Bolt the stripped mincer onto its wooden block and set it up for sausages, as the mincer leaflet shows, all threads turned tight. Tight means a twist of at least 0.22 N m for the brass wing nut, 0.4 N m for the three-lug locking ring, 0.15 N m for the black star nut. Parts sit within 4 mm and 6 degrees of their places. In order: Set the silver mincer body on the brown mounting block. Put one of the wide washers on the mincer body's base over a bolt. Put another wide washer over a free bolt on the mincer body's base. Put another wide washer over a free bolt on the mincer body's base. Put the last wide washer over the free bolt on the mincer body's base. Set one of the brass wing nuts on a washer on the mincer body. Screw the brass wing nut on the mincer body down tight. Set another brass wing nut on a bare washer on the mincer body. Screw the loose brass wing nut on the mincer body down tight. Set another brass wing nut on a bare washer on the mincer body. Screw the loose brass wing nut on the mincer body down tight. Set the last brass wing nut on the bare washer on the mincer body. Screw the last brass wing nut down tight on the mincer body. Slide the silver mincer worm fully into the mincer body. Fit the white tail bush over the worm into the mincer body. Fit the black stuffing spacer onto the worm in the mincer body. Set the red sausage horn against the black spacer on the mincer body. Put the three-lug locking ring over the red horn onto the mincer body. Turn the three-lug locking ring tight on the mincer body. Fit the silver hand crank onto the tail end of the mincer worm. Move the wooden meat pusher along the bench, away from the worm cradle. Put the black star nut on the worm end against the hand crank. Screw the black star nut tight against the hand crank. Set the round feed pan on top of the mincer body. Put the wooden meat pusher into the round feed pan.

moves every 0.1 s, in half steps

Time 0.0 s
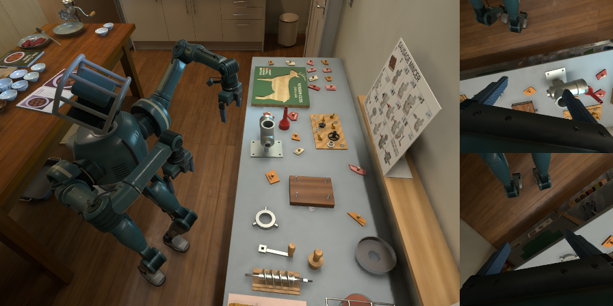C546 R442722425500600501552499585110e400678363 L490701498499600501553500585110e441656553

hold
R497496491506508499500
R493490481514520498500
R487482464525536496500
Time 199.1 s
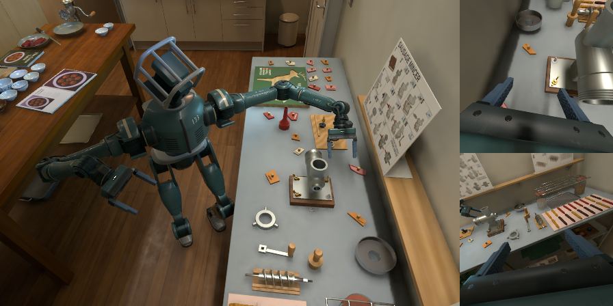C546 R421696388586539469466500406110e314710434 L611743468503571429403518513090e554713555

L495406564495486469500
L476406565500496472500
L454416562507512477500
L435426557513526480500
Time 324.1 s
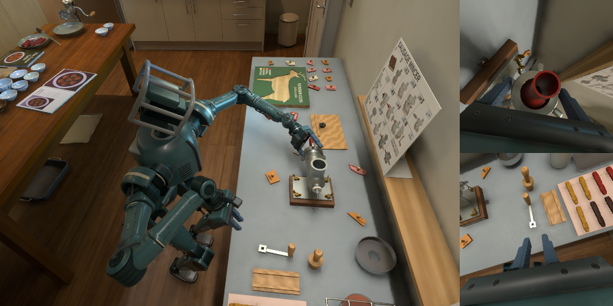C546 R496726379549587490478501402023e418695331 L583747474546521414535406496100e501728571

hold
hold
hold
hold
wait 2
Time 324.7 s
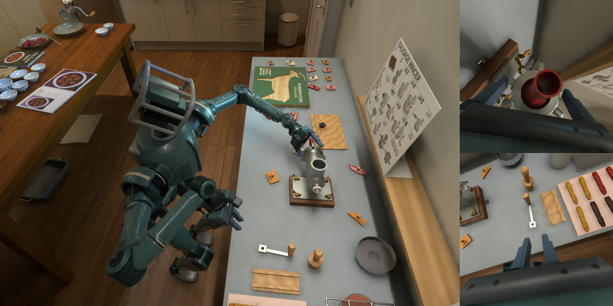C546 R496726378549587490478501402023e418695331 L583747474546521413535406496108e501728570

L488496514
L475488531500500502460
L465474545500502514460
L461464545498506528460
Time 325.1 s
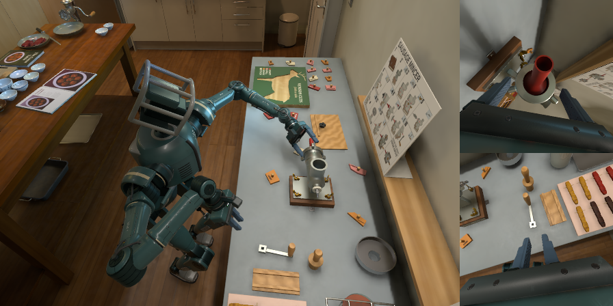C546 R496726378549587490478501402023e418695331 L577743481543524413542409496095e496725575

L474458528498508540460
L489464504499508546460
L501468492501508545460
L501472490500508538460
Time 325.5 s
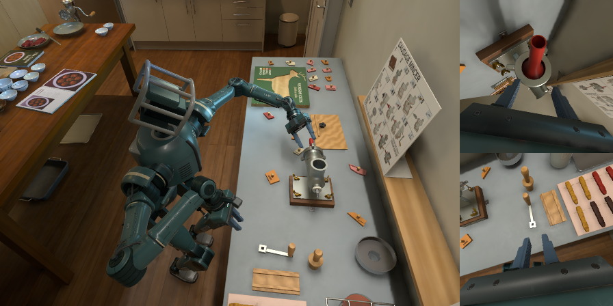C546 R496726378549587490478501402023e418695331 L575736482529535411567426493059e497720575

L501476492500506528460
L501484494501504520460
L501492496500502512460
L500498498499500504464
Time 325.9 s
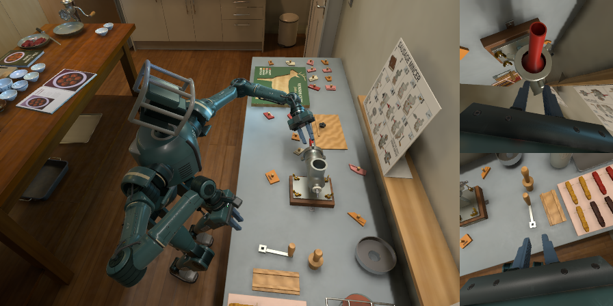C546 R496726378549587490478501402023e418695331 L575733481522538410576436491023e501719572

hold
hold
hold
hold
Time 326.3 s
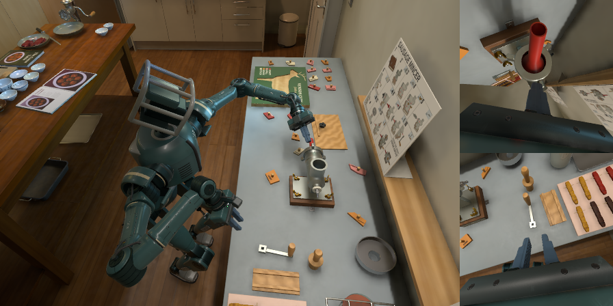C546 R496726378549587490478501402023e418695331 L575733481522538410576436491000e501719572

L551502495
L595504488500502498500
L581508474500502500500
L538506465
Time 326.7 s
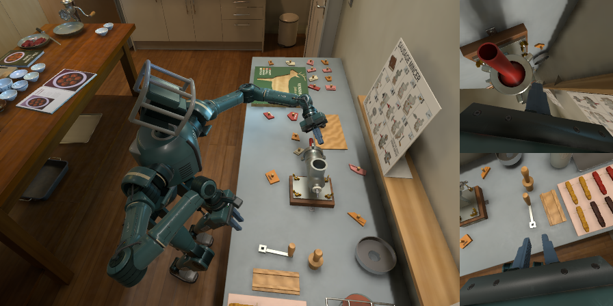C546 R496726378549587490478501402023e418695331 L589734477521538410576436490000e510721562

L495492467
L466482473
L437486487
L421500500
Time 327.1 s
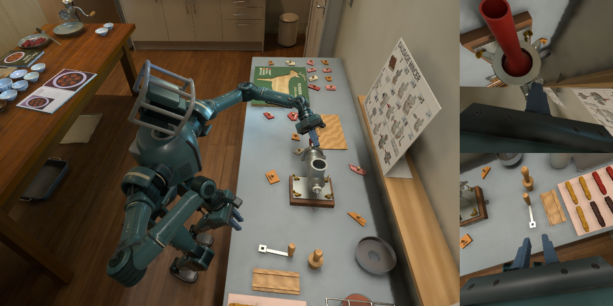C546 R496726378549587490478501402023e418695331 L580732473522538410576435491000e509720564

L424520507
L436538507
L448556507
L457572506
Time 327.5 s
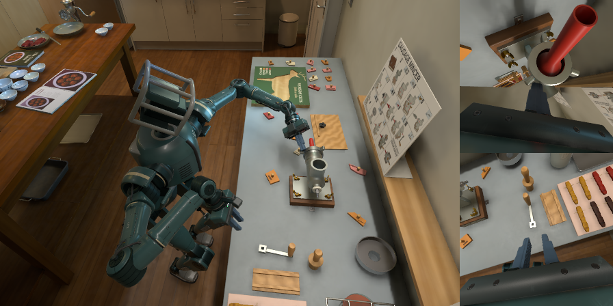C546 R496726378549587490478501402023e418695331 L568741474522538410576435491000e500720573

L481580503
L506574503
L510536518
L503490533
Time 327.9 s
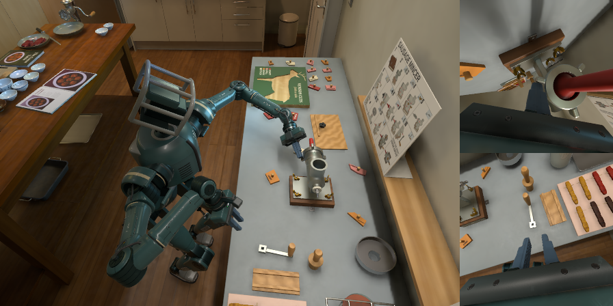C546 R496726378549587490478501402023e418695331 L567752477521538410576436491000e498724574

L511444536
L524422526
L541426510
L551442497e536488473
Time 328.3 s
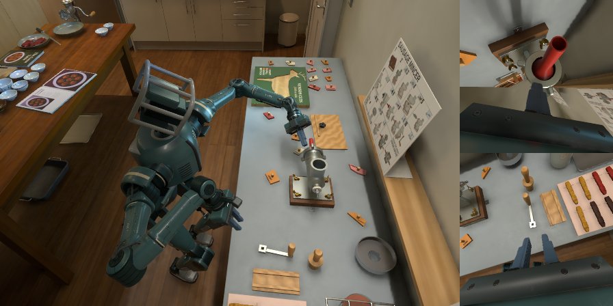C546 R496726378549587490478501402023e418695331 L573737481522538410576435491000e498721574

L564462491
L572476489
L566494477
L549502467
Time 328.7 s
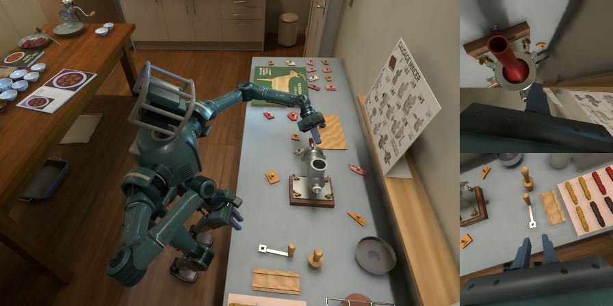C546 R496726378549586490478501402023e418696331 L587733477521538410576436490000e509720564

L510494463
L468482469
L437488487
L425504501
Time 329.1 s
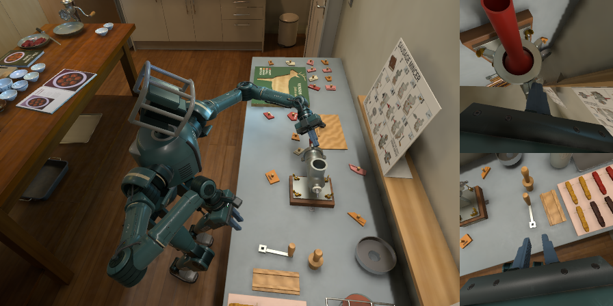C546 R496726378549587490478501402023e418696331 L580731473522538410576435491000e508719565

L428524508
L438538507
L448558507
L457572506
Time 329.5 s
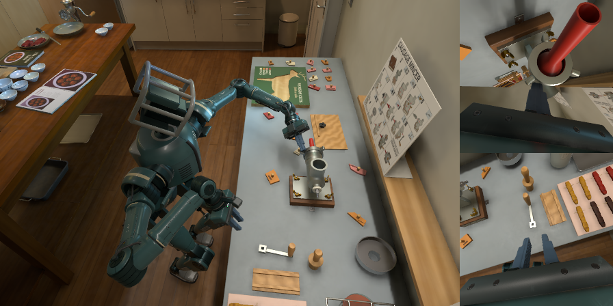C546 R496726378549587490478501402023e418696331 L567741474522538410576435491000e500720573

L481580503
L506574503
L510536518
L505490535
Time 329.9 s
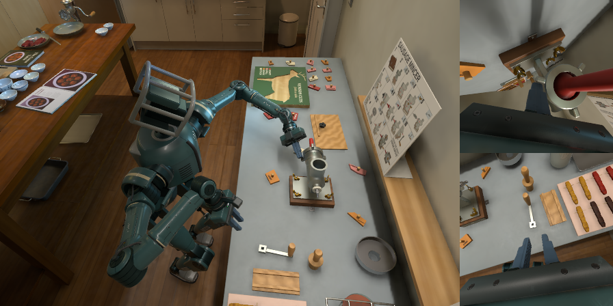C546 R496726378549587490478501402023e418696331 L567752477522538410576435491000e498723574

L511444536
L525422524
L541426510
L551444499
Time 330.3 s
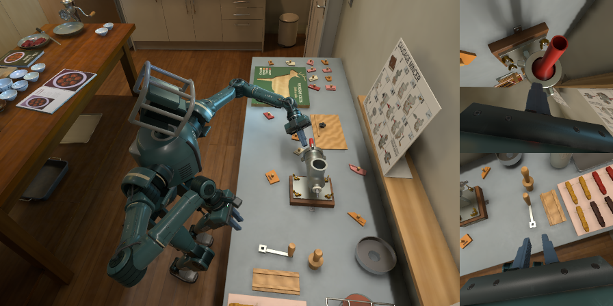C546 R496726378549586490478501402023e418696331 L573737481522538410576435491000e498720574

L564462491
L572476489
L566492477
L550500465
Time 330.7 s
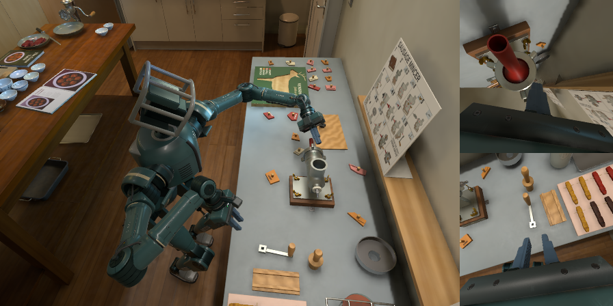C546 R496726378549587490478501402023e418696331 L587733477521538410576435490000e509721564

L510494463
L470484469
L437488487e468482540
L423504501e456486550
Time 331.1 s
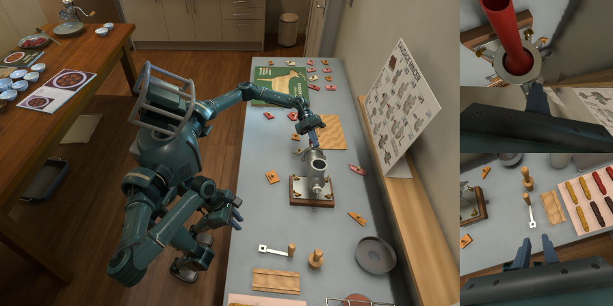C546 R496726378549587490478501402023e418696331 L580731472522538410576435491000e509719564

L428522508
L438540507
L448558507
L457572506
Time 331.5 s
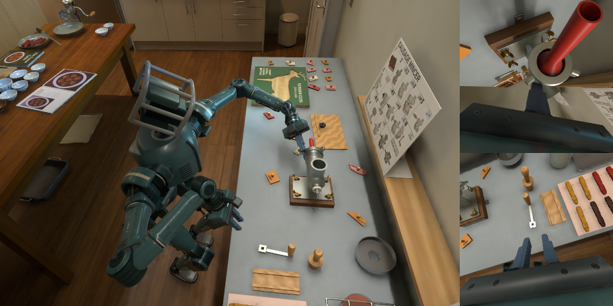C546 R496726378549587490478501402023e418696331 L567741474522538410576435491000e500720573

L481580503
L506574503
L510536518
L505490535
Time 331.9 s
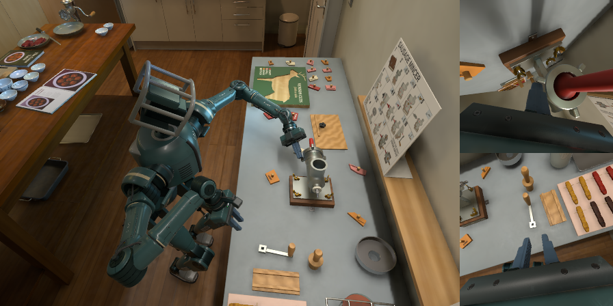C546 R496726378549587490478501402023e418696331 L567752476522538410576435491000e498723574

L511444536
L525422524
L541426510
L551442499
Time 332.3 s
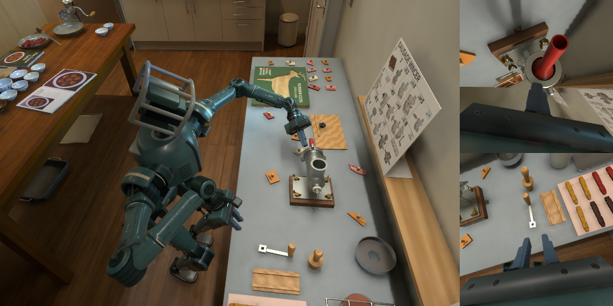C546 R496726378549586490478501402023e418696331 L573737481522538410576435491000e499720574

L564462491
L573478487
L568494476
L549500467
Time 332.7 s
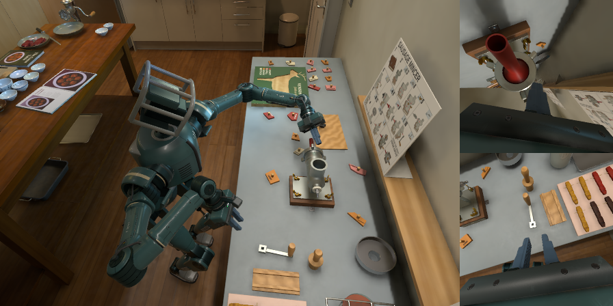C546 R496726378549587490478501402023e418696331 L587733477521538410576435490000e509721564

L509492465
L468482471
L437488487
L429502500
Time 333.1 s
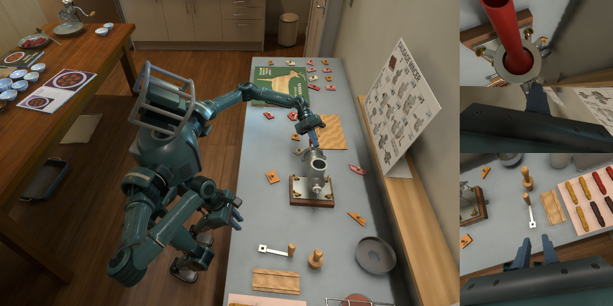C546 R496726378549587490478501402023e418696331 L580731472522538410576435491000e509720564

L451508503
L480502501
L496500499
hold
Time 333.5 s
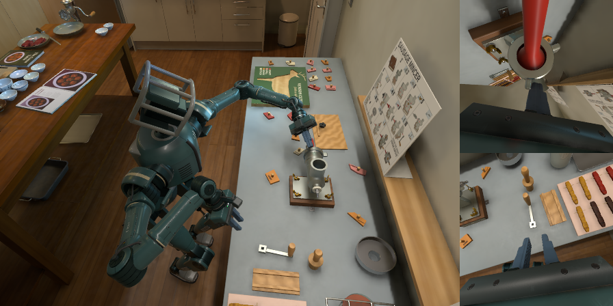C546 R496726378549587490478501402023e418696331 L575732472522538410576435491000e505720568

L496504501
L477518503
L459538506
L452560507
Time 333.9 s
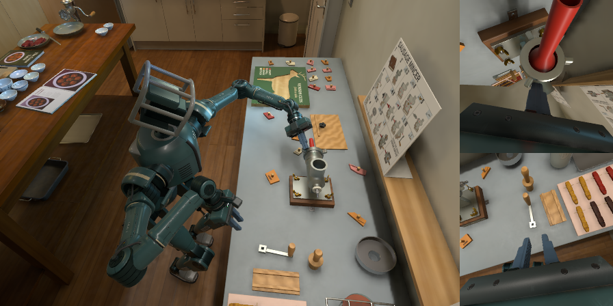C546 R496726378549587490478501402023e418696331 L570737473522538410576435491000e502720571

L459574506
L481580503
L504574503
L508538517
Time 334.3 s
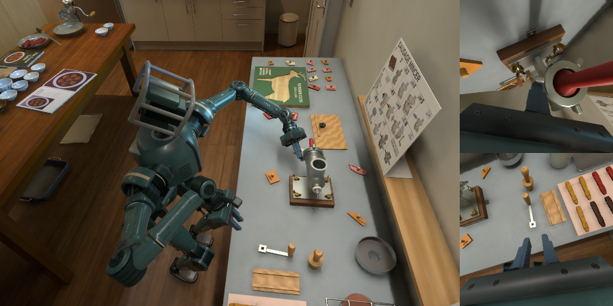C546 R496726378549587490478501402023e418696331 L567752474522538410576435491000e499724573

L503490535
L511444536
L524422526
L541426510e522480485
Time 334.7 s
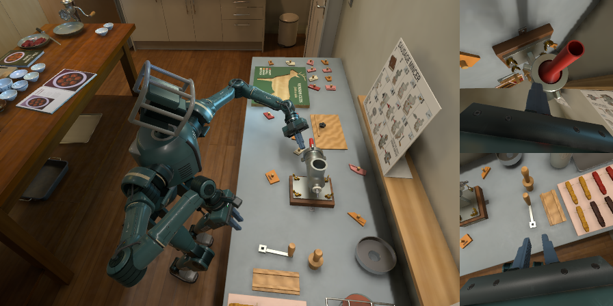C546 R496726378549587490478501402023e418696331 L570740480522538410576435491000e497721575

L551444497e534486473
L564462491e544500460
L572478489e550504451
L568494478
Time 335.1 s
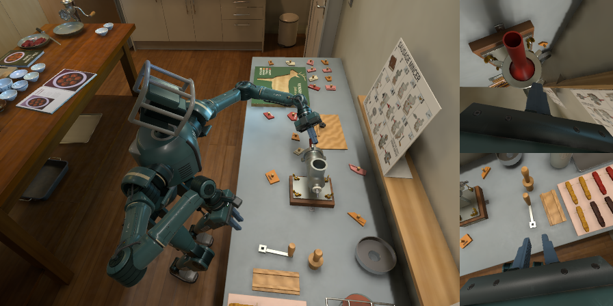C546 R496726378549587490478501402023e418696331 L584733478521538410576435491000e506720567

L550500465
L510494463
L468482471
L437488487
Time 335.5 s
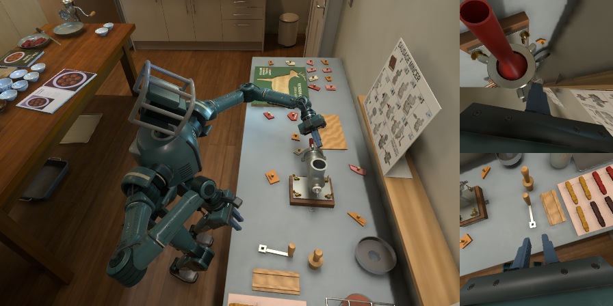C546 R496726378549587490478501402023e418695331 L584731472522538410576435491000e511720562

L425504501
L428524508
L438538507
L448558507
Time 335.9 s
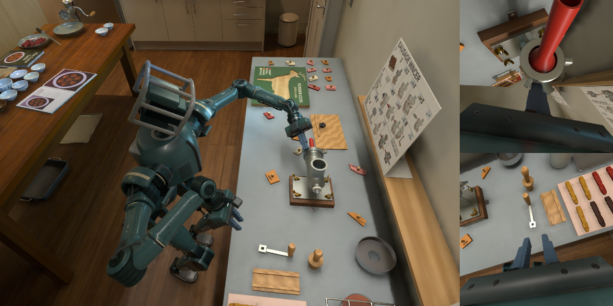C546 R496726378549587490478501402023e418695331 L570737473522538410576435491000e502720571

L457572506
L481580503
L506574503
L510536516
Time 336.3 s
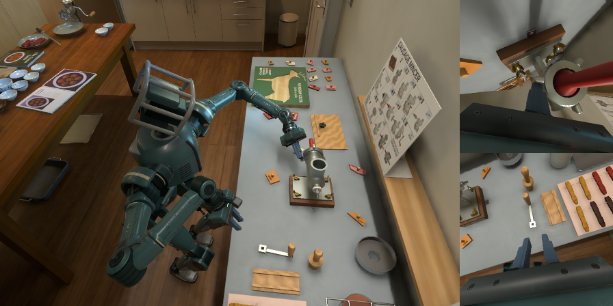C546 R496726378549587490478501402023e418695331 L567752474522538410576435491000e499723573

L503490533
L511444536
L524422526
L541426510
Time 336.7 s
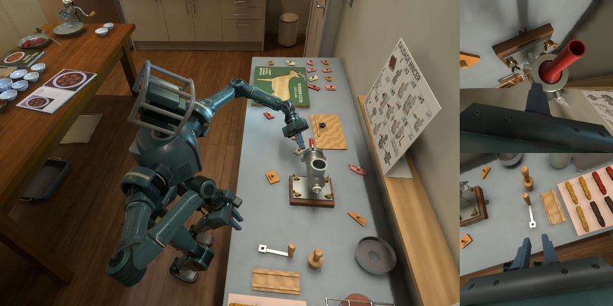C546 R496726378549587490478501402023e418695331 L570740480522538410576435491000e497721575

L551444497
L564464493
L572478489
L568492478
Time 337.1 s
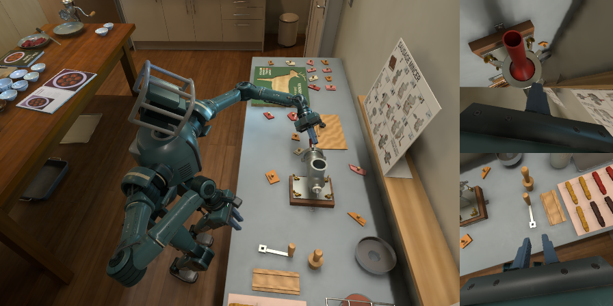C546 R496726378549587490478501402023e418695331 L584733478521538410576436491000e506721567

L550500465
L508492463
L468484471e492482513
L437488487e470484538
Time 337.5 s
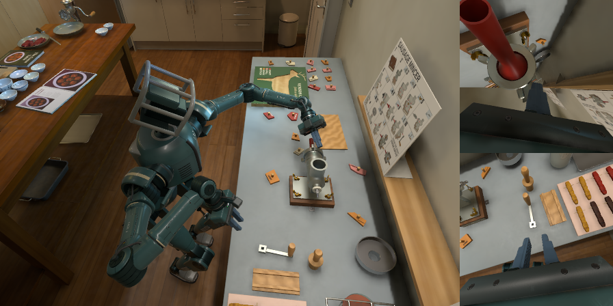C546 R496726378549587490478501402023e418696331 L583731471522538410576435491000e511720562

L425502501
L428524508
L440540507
L448558507
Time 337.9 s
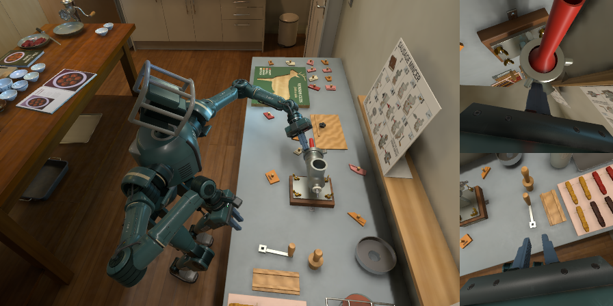C546 R496726378549587490478501402023e418696331 L570737472522538410576435491000e502720571

L457572506
L481580503
L506574503
L510538518
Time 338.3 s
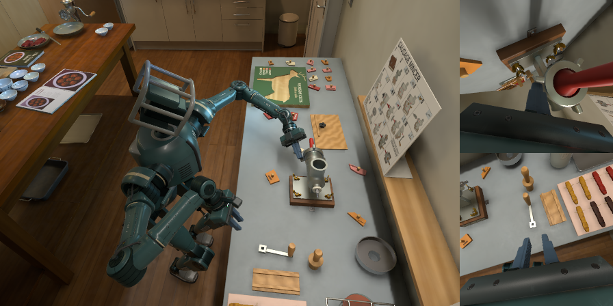C546 R496726378549587490478501402023e418696331 L567752473522538410576435491000e499723573

L503490533
L511444536
L524420526
L541426510
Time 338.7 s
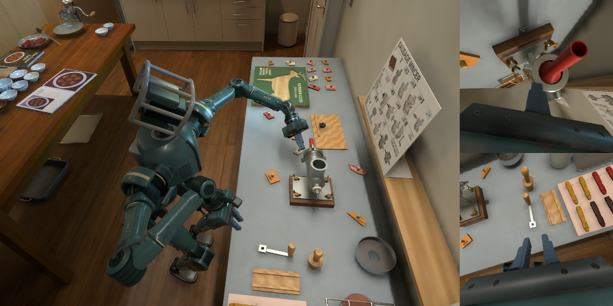C546 R496726378549587490478501402023e418696331 L570740480522538410576435491000e497721575

L551442497
L564464491
L572478489
L566492477
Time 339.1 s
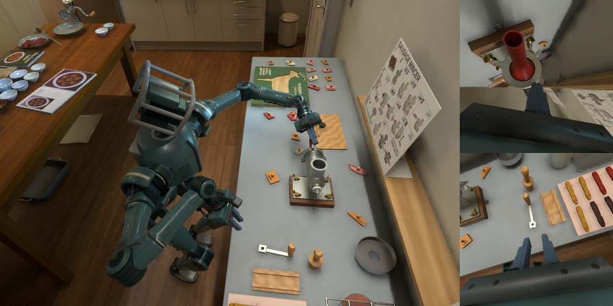C546 R496726378549587490478501402023e418696331 L584733478521538410576436491000e506721566

L549500467
L510492463
L470484469
L445484486
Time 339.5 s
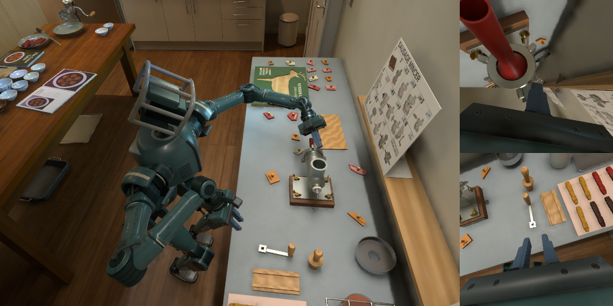C546 R496726378549587490478501402023e418696331 L584731471521538410576435491000e511721561

L441496499
L447510504
L451520505
L455528505
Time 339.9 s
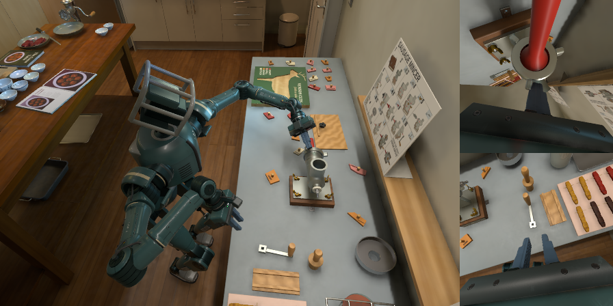C546 R496726378549587490478501402023e418696331 L573734472522538410576435491000e504720569

L463528505
L477520503
hold
hold
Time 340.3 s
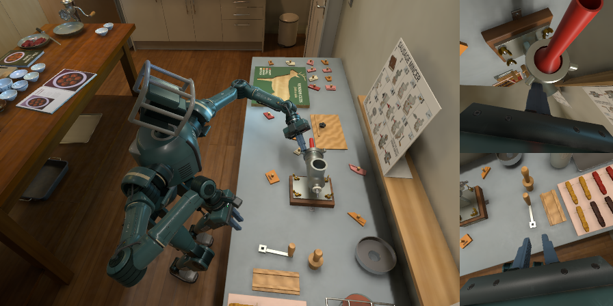C546 R496726378549587490478501402023e418696331 L569737472522538410576435491000e501721572

hold
hold
L492510501
L484518502
L479528503
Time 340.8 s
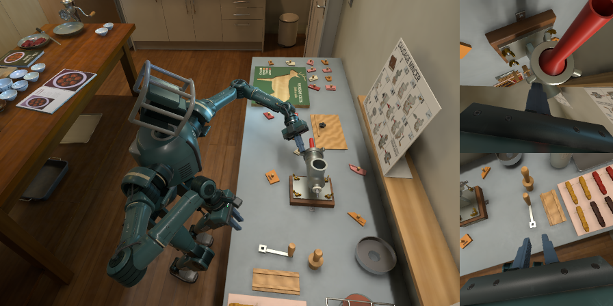C546 R496726378549587490478501402023e418696331 L567739472522538410576435491000e500721573

L484530502
L490522501
hold
hold
hold
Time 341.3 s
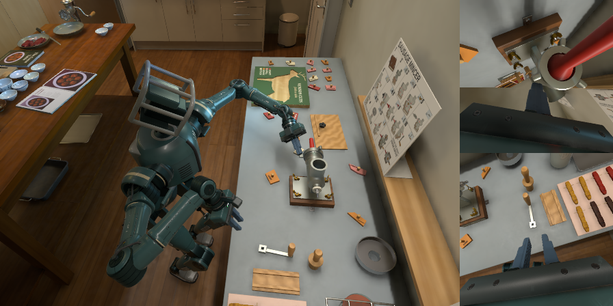C546 R496726378549587490478501402023e418696331 L565743472522538410576435491000e498721574

hold
L500516500
L498530500
L500536500
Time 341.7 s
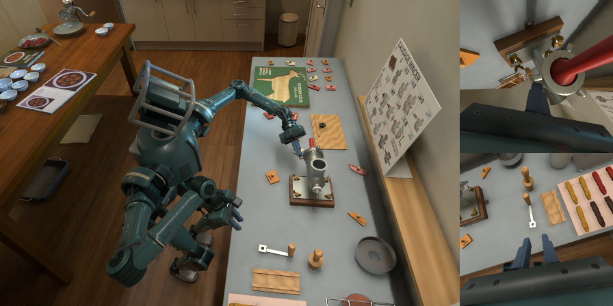C546 R496726378549587490478501402023e418696331 L565746472522537410575435491000e498722574

L502534500
L502526500
hold
hold
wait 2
